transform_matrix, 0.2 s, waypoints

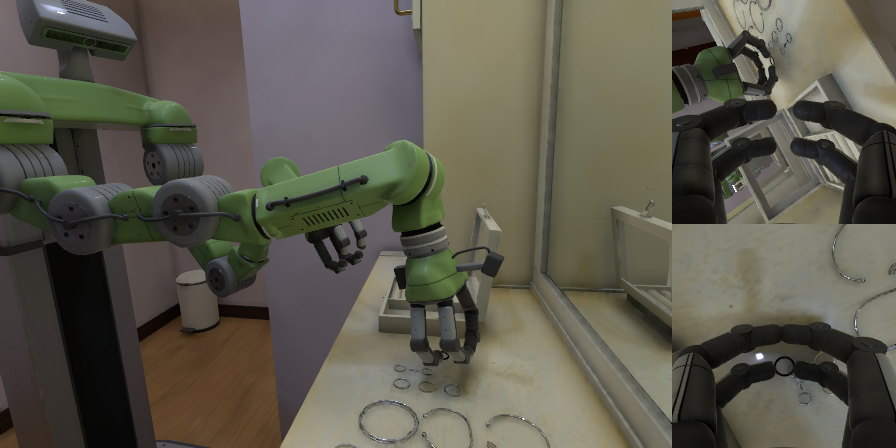R 775 -174 27, 25 -7 -97, -33 -95 -2, 0, tips 18 -8 130, 18 5 130, -18 16 131, -18 -16 131. L 612 -38 122, 70 -47 -53, -29 50 -82, 12, tips 18 14 131, 18 -14 131, -18 -14 131, -18 14 131. Camera 752 -654 311, -26 94 -20, 96 26 -5
right matrix: 0.912 -0.325 0.250 0.775 -0.318 -0.946 -0.069 -0.174 0.259 -0.017 -0.966 0.027; gripper: 0.000; thumb: 0.018 -0.008 0.130; index: 0.018 0.005 0.130; middle: -0.018 0.016 0.131; ring: -0.018 -0.016 0.131
left matrix: -0.649 -0.288 0.705 0.612 -0.730 0.498 -0.468 -0.038 -0.217 -0.818 -0.533 0.122; gripper: 0.012; thumb: 0.018 0.014 0.131; index: 0.018 -0.014 0.131; middle: -0.018 -0.014 0.131; ring: -0.018 0.014 0.131

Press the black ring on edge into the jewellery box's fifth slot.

right matrix: 0.882 -0.440 0.165 0.752 -0.442 -0.897 -0.031 -0.171 0.162 -0.045 -0.986 0.036; thumb: 0.018 -0.006 0.129; index: 0.018 0.002 0.129; middle: -0.018 0.012 0.129; ring: -0.018 -0.012 0.129
left matrix: -0.649 -0.288 0.704 0.612 -0.730 0.499 -0.468 -0.038 -0.216 -0.818 -0.534 0.122
